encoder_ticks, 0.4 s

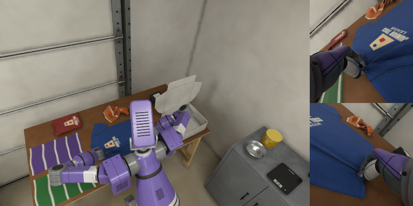R joints -48 121 35 134 16 -58 107, 415 -215 14, 1 0 -100, 100 -1 1, 0, tips 15 44 121, 17 58 124, 4 57 124, -12 53 122. L joints 114 66 -123 134 20 -62 94, 416 207 15, 0 -1 -100, -100 0 0, 0, tips 20 -42 123, 29 -56 125, 4 -57 124, -12 -53 122. Torso joints 404. Base. Camera -402 301 1390, 58 -41 -70, -51 -86 8
1501,3424,2448,3576,2235,1391,3267,0,15,44,121,17,58,124,4,57,124,-12,53,122,3345,2793,653,3573,2278,1344,3116,0,20,-42,123,29,-56,125,4,-57,124,-12,-53,122,404,0,0,2048

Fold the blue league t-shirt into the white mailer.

1499,3425,2447,3571,2238,1393,3266,0,20,74,104,20,36,115,5,47,120,-12,53,122,3343,2790,652,3569,2279,1346,3117,0,20,-76,103,19,-35,115,5,-46,119,-12,-51,122,403,0,0,2048
